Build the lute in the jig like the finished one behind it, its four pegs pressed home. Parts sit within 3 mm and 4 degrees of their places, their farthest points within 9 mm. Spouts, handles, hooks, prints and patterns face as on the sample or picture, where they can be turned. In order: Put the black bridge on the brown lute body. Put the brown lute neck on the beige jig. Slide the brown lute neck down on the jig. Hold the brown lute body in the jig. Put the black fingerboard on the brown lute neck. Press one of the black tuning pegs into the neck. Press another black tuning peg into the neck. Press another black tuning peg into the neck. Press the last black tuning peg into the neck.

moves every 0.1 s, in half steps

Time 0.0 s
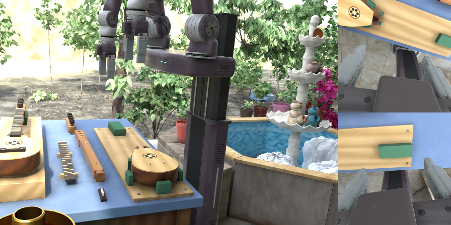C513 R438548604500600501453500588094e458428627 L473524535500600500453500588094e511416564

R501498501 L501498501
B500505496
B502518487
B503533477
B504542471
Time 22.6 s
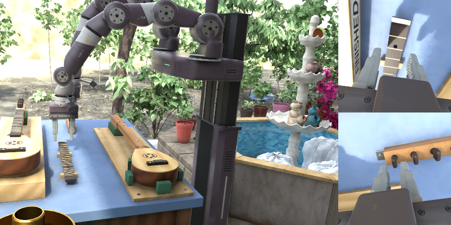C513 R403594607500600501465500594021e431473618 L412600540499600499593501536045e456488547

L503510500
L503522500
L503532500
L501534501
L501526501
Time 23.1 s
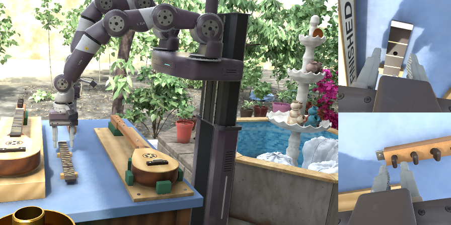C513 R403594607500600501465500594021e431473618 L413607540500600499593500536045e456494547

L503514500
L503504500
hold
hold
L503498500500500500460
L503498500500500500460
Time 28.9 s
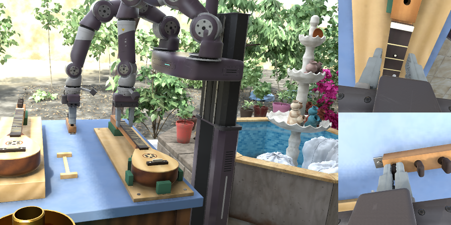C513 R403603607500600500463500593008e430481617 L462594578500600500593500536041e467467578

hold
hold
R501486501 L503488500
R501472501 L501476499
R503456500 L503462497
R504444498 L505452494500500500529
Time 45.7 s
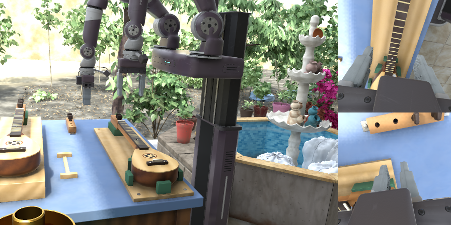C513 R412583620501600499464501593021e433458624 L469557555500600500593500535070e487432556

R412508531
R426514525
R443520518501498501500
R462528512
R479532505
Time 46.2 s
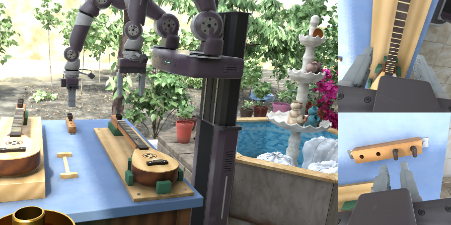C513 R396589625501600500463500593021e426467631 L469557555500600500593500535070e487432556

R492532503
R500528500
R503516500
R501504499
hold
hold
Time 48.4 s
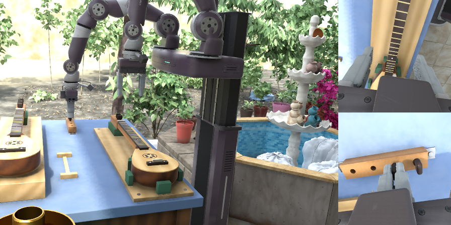C513 R396600626500600500463500593008e424478631 L469557555500600500593500535070e487432556

R504442498
R511446497
R520456496
R532466494
R543470491
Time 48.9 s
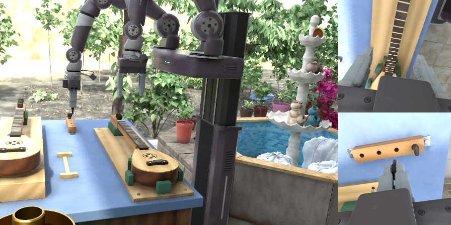C513 R399588625500600500463500593008e427466630 L469557555500600500593500535070e487432556

R560474487
R573478485
R584482482500502500500
R592486479
R598488479501502499500
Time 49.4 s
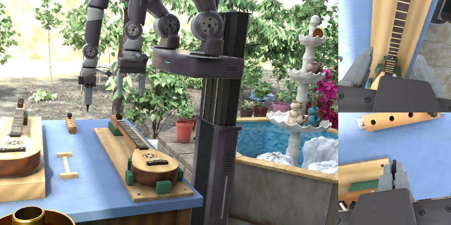C513 R419583620499600500464500593008e435457624 L469557555500600500593500535070e487432556

R605488477
R607488478e532482453 Le501500501
R602490480500502500500
R587498482
R564506486
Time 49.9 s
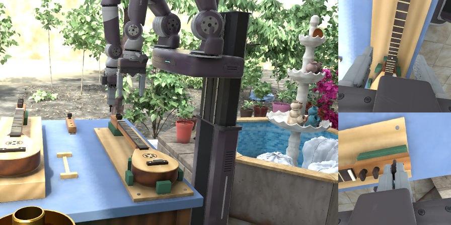C513 R445580614499600500466499594008e444453612 L469557554500600500594500535070e487432556

R539514493
R518518498
R508512500
hold
hold
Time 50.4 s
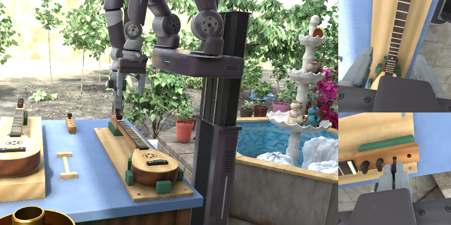C513 R450583613500600500465500594008e446456609 L469557554500600500593500535070e487432556

hold
R501500501
R501504501
R501508501
R501510501
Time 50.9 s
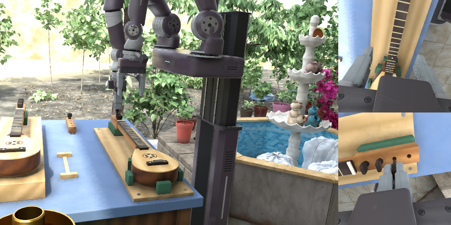C513 R450584613500600500466500594008e445457608 L469557555500600500593500535070e487432556

R501510501
R503508500
R503508500
R500510500
R500510500
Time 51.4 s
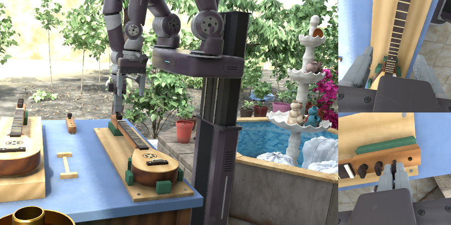C513 R450587613500600500466500594008e444460608 L469557555500600500593500535070e487432556

R500508500
R501510499
R501512499
R500514500
R500512500
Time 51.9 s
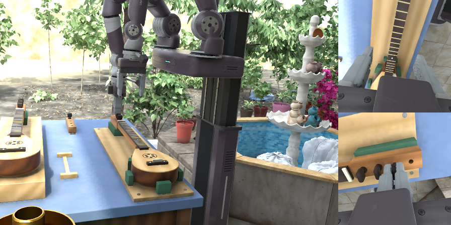C513 R450589613500600500466500594008e444463607 L469557555500600500593500535070e487432556

R500512500
R500516500
R500520500
R500520500
R500518500
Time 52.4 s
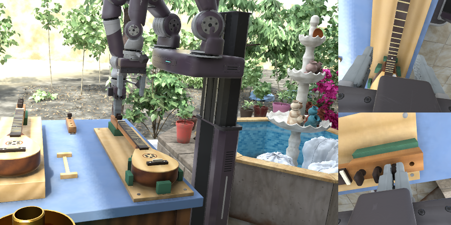C513 R450592613500600500466500594008e443465607 L469557555500600500593500535070e487432556

R500520500
R500522500
hold
hold
R500510500
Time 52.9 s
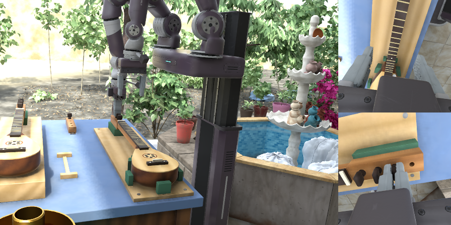C513 R450592613500600500466500594008e443465607 L469557555499600500593501535070e487432556

R500500500500500500513
R500498500
hold
hold
R504494501500500500500
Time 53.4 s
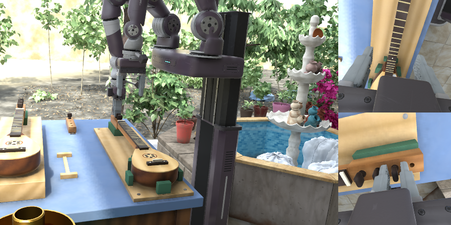C513 R450592613500600500466500594021e443465607 L469557554500600500593500536070e487432556

R503484500
R500474500
R497464503
R489460506
R469468513
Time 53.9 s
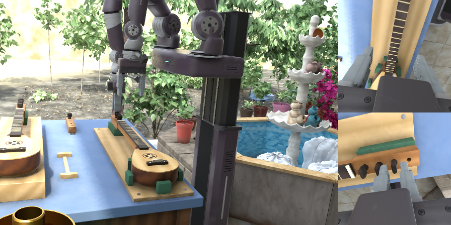C513 R449585613500600500466500594021e444457609 L469557554500600500593500535070e487432556

R450478519
R431490529
R415498534
R405502535
R398502537e477514555 Le499500499
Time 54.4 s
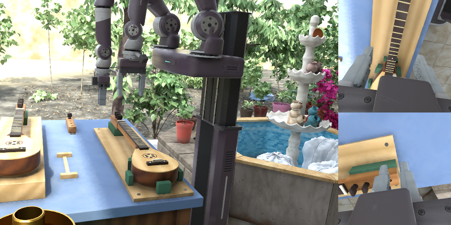C513 R429582621500600500465500594021e436455623 L469557555500600500593500536070e487432556

R397502539e476520553
R397500539e471522547
R401502537e469528537 Le501502499
R407508534
R422512529
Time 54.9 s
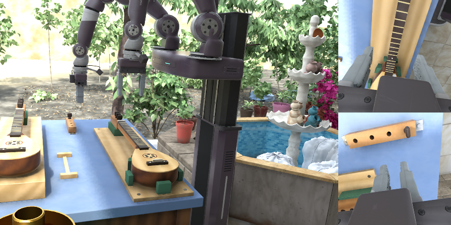C513 R402584631501600500466500594021e429461635 L469557555500600500593500535070e488432556

R439520523
R460528515
R478532507
R492532503
R500530500
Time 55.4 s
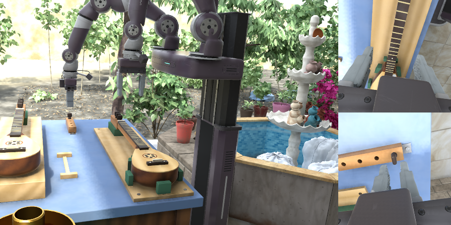C513 R392590635501600500466500594021e424471638 L469557555500600500593500535070e488432556

R504518498
hold
R501498499
hold
R501500499
R503510500
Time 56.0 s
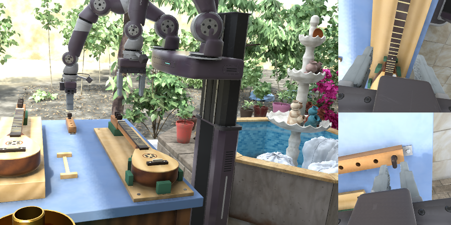C513 R392594635500600500466500594021e424474638 L469557555500600500593500535070e488432556

R503522500
R501534499
R501536499
R503526500
R501514501
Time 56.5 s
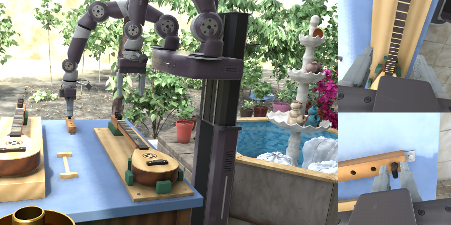C513 R392602635500600500466500594021e423481637 L469557555500600500593500535070e488432556

hold
hold
R501498499500500500479
hold
hold
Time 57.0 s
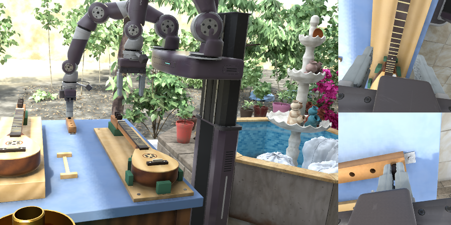C513 R392603635500600500466500594008e422482637 L469557555500600500593500535070e488432556

R503498500
R503496500
R503486500
R503472500
R503454500
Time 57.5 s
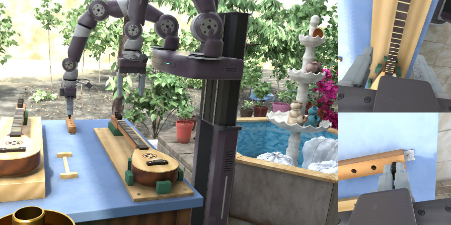C513 R392599635500600500466500594008e423479637 L469557555500600500593500535070e488432556

R504442498
R513446495
R522456493
R534464493
R545470489
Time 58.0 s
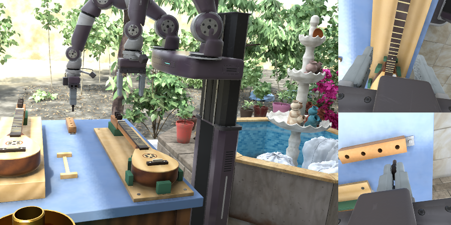C513 R397587634500600500466500594008e427467637 L469557555500600500593500535070e488432556

R559474486
R571478481
R584482479
R595486476
R601488476
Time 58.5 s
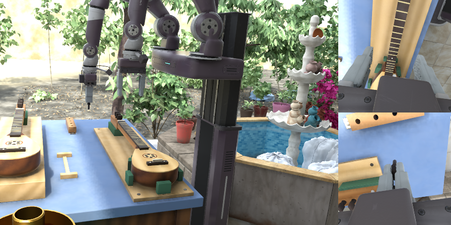C513 R418582628500600500466500594008e434457632 L469557555500600500593500535070e488432556

R606490472
R606490472e522482455 Le500502500
R602490474e525486449
R587496479e526496454
R569506484e521508462
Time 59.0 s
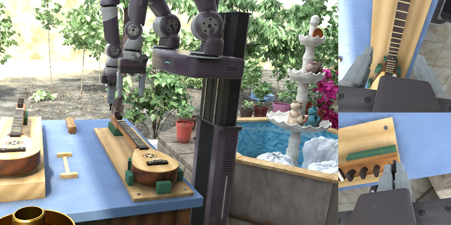C513 R442580621500600501466499594008e442452620 L469557555500600500593500535070e487432556

R545514489
R521518495
R507512501
hold
hold
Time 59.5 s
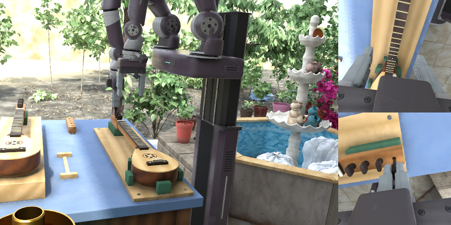C513 R447583620500600500466500594008e442456616 L469557555500600500593500535070e487432556

hold
R501500499
R501502499
R501506499
R501508499
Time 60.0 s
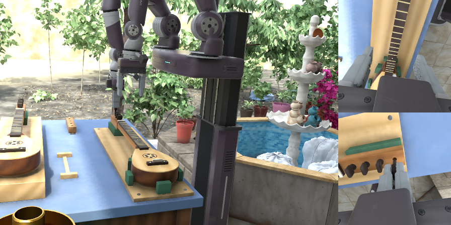C513 R447584619500600500466500594008e442457616 L469557555500600500593500535070e487432556

R501508501
R501508501
R503510500
R503510500
R500510500
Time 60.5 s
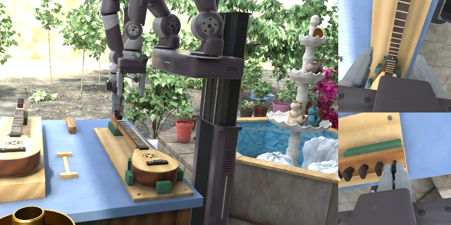C513 R447587619500600500466500594008e441460615 L469557555500600500593500535070e487432556

R500508500
R500508500
R500510500
R500512500
R500512500
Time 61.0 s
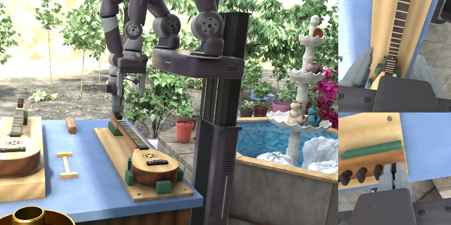C513 R447590619501600500466500594008e440462615 L469557555500600500593500535070e487432556

R500512500
R500514500
R500514500
R500514500
R500514500
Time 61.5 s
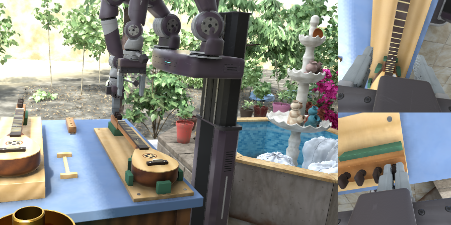C513 R447591619500600500466500594008e439465615 L469557555500600500593500535070e487432556

R500518500
R500522500
R500522500
R500520500
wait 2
R500510500
R500502500500500500513
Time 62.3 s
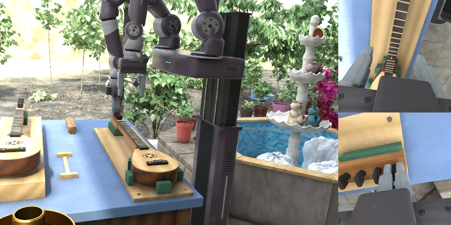C513 R447592619500600500466500594008e439465614 L469557555500600500593500535070e487432556

R500500500
hold
R503496500
R504494501
R503486500
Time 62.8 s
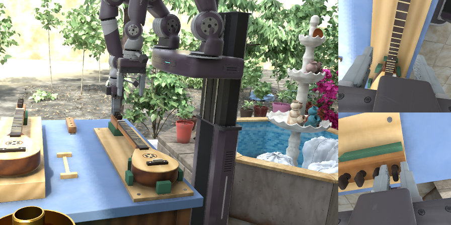C513 R447591619500600500466500594021e439465614 L469557555500600500593500535070e488432556

R500476500
R501464501
R502454504500500500539
R499450507
R496452513
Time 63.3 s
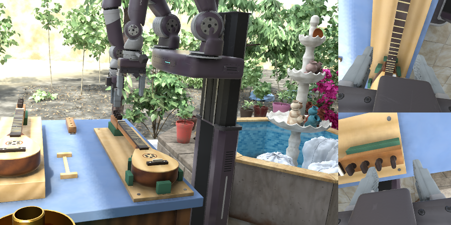C513 R447581620500600500466500594060e443454617 L469557555500600500593500535070e487432556

R494450519
R491444527
R489442533
R487442535
R493454529
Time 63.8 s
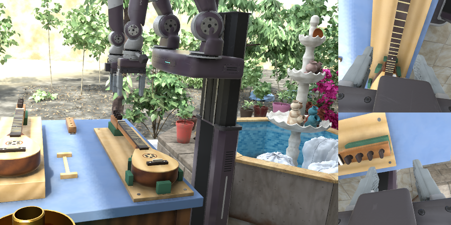C513 R444567627500600500466500594060e448440628 L469557555500600500593500535070e487432556

R497470519
R499486507
hold
R503500500
hold
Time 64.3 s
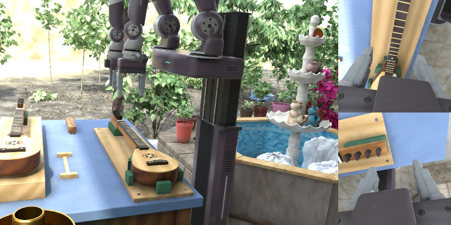C513 R443563630500600500466500594060e450436631 L469557555500600500593500535070e487432556

hold
hold
hold
hold
hold
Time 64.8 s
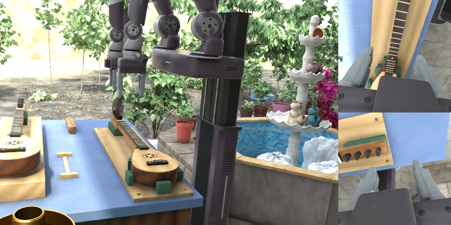C513 R443563630500600500466500594060e450436631 L469557555500600500593500535070e487432556

hold
hold
hold
hold
hold
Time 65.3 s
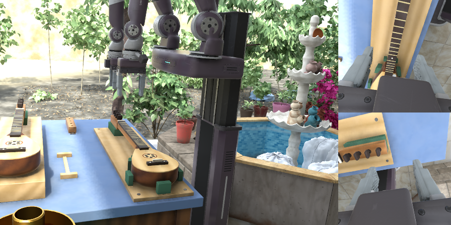C513 R443563630500600500466500594060e450436631 L469557555500600500593500535070e487432556

done
